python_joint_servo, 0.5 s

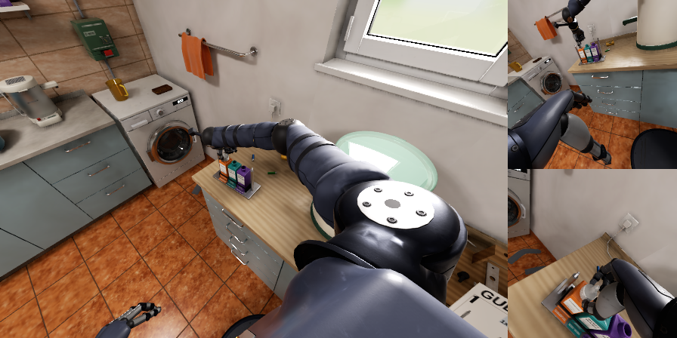R joints 69 35 -93 52 45 -66 103, 679 -419 153, 7 2 -100, 39 -92 1, 18, tips 15 23 124, 15 70 125, 7 43 71, -9 40 63, -21 40 57. L joints -21 14 0 126 53 -80 -33, 303 121 147, -18 -29 -94, -66 74 -10, 96, tips 15 12 123, 21 -106 124, 4 -106 125, -13 -107 122, -28 -104 102. Torso joints 925. Base. Head -44 47. Camera 108 -56 776, 49 -47 -73, -69 -72 0
right.servo_j([1.206, 0.617, -1.616, 0.900, 0.777, -1.156, 1.791])
right.gripper.move(0.018)
right.move_thumb(0.015, 0.023, 0.124)
right.move_index(0.015, 0.070, 0.125)
right.move_middle(0.007, 0.043, 0.071)
right.move_ring(-0.009, 0.040, 0.063)
right.move_little(-0.021, 0.040, 0.057)
left.servo_j([-0.362, 0.246, -0.006, 2.195, 0.928, -1.388, -0.570])
left.gripper.move(0.096)
left.move_thumb(0.015, 0.012, 0.123)
left.move_index(0.021, -0.106, 0.124)
left.move_middle(0.004, -0.106, 0.125)
left.move_ring(-0.013, -0.107, 0.122)
left.move_little(-0.028, -0.104, 0.102)
torso.move(0.925)
base.move(0.000, 0.000, 0.000)
head.move(-0.766, 0.821)

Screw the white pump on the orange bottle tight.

right.servo_j([1.205, 0.616, -1.614, 0.896, 0.779, -1.155, 1.788])
right.gripper.move(0.009)
right.move_thumb(-0.004, 0.031, 0.124)
right.move_index(0.034, 0.063, 0.125)
right.move_middle(0.007, 0.043, 0.070)
right.move_ring(-0.010, 0.040, 0.063)
